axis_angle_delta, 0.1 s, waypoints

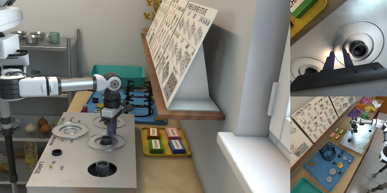R 707 -258 78, 1 -1 -100, -34 -94 0, 26. Base. Camera 767 -1458 667, 5 94 -33, 100 -4 5

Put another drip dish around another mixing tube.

position: 0.0 0.0 -0.2; rotation: 0.82 0.58 -0.07 0.4; gripper: 4.2
base: 0.0 0.0 0.0
